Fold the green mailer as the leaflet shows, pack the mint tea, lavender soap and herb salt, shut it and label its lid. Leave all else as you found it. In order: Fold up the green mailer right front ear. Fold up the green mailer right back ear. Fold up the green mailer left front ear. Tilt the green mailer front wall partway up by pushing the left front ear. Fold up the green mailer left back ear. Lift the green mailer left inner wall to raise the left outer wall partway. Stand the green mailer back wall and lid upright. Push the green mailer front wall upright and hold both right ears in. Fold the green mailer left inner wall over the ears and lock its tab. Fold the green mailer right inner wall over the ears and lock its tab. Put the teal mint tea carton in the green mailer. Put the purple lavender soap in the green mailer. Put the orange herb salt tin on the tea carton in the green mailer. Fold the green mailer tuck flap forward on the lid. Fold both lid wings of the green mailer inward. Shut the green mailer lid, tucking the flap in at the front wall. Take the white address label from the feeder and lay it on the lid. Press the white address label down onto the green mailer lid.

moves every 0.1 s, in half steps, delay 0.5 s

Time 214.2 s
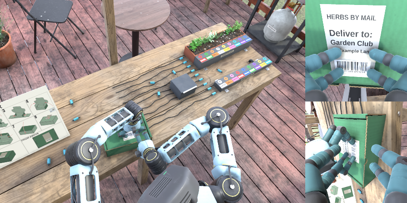C555 R503757369475567570522574437050t519467631i519533631m481533631r481467631e579709373 L489773388494600503594505535039t519526610i519471613m481471613r481526610e453693327

L493538519t500492496i500513495m500515494r500488494
L497534514t500493497i500514495m500515495r500489495
L499530510t500498500i500510495m500511495r500496499
L500528507501500494500t500502502i500503499m500504499r500502502
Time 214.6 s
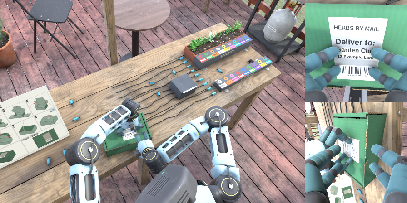C555 R502757369475567570523574437050t519467631i519533631m481533631r481467631e579709373 L486772393494600501594505535046t519529613i519467616m481466617r481529613e454695328

L500524504505500485500t500505504i500498501m500498502r500506504
L498524504508502476500t500507504i500495502m500495503r500508504
L500524504507502477500i500494503r500509505
Lm500494505
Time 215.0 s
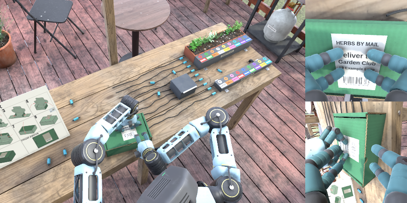C555 R503757368475567570522574437050t519467631i519533631m481533631r481467631e579708373 L484773396493600502594506534029t519521608i519476611m481475611r481519608e457699329

Lt500505503i500493505m500493506r500507504
L500516504
L497486502501500497500i500493505m500493506e494484494
L489452497501500494500t500504502i500493505r500505503
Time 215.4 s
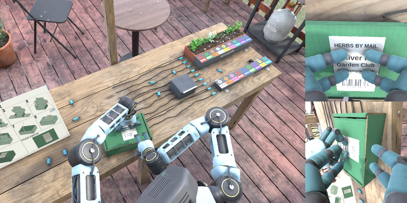C555 R503757368475567570522574437050t519467631i519533631m481533631r481467631e579709373 L484774397497600504594501534022t519520607i519481608m481481607r481517607e452698328

L463434478503500493500m500494504
R499496494 L441432454503502493500i500496502m500496502r500503501
R499484491 L421446438501502494500t500501501
R499474494 L412460435501502494500
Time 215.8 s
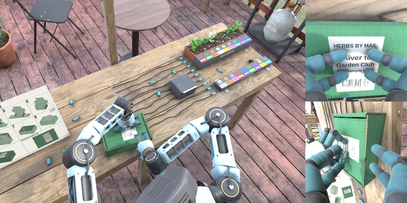C555 R503757368475567570522574437050t519467631i519533631m481533631r481467631e579709373 L485774397505600507594493534027t519523609i519480607m481480606r481522609e449698328

R499466498 L409468437500500496500
R500464500 L409470437500500496500
R502462499 L409468437500500496500e428482427
R502464499 L412470439e437486429
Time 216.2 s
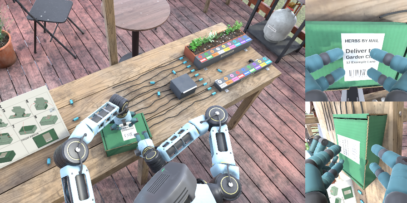C555 R503757370475567570522574437050t519467631i519533631m481533631r481467631e579708373 L480766395508599508594490534037t519527611i519474612m481474612r481526612e442691323

R502474499 L440478457e459492450
L469490477499500498500e481498477
hold
hold
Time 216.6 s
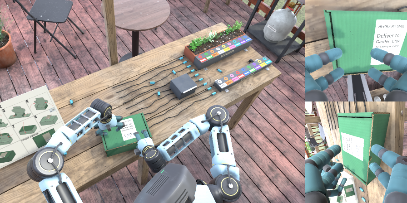C555 R502752369475567570523574437050t519467631i519533631m481533631r481467631e579706373 L464759384511599509593487533039t519528612i519472612m481473612r481528612e426685311

L502498499
hold
hold
R502500496
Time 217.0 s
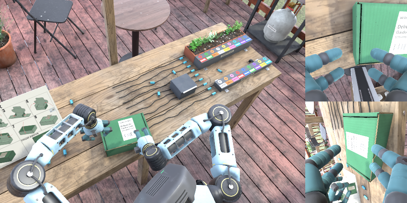C555 R502747369475567570523574437050t519467631i519533631m481533631r481467631e580704372 L453755376513599510593485533039t519528612i519472612m481473612r481528612e418683301

R504500495
hold
hold
hold
hold
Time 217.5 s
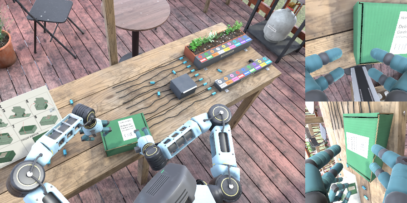C555 R502747369475567570523574437050t519467631i519533631m481533631r481467631e580704372 L453755376513599509593485533039t519528612i519472612m481473612r481528612e418683301

hold
hold
hold
hold
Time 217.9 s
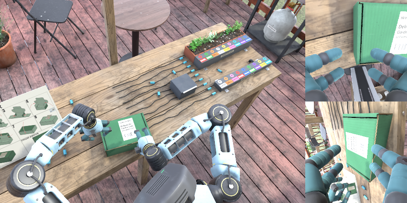C555 R503747369475567570523574437050t519467631i519533631m481533631r481467631e580704372 L453755376513599509593485533039t519528612i519472612m481473612r481528612e418683301

hold
hold
hold
hold
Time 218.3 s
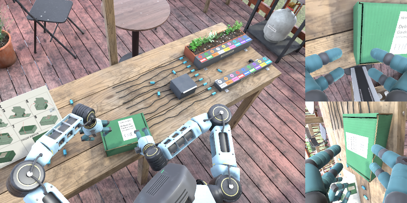C555 R503747369475567570523574437050t519467631i519533631m481533631r481467631e580704372 L453755376513599509593485533039t519528612i519472612m481473612r481528612e418683301

hold
hold
hold
hold
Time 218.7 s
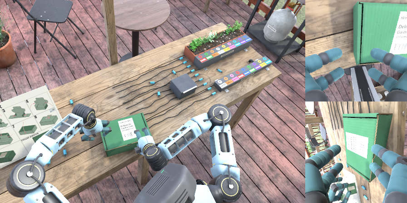C555 R503747369475567570523574437050t519467631i519533631m481533631r481467631e580704372 L453755376513599509593485533039t519528612i519472612m481473612r481528612e418683301

done
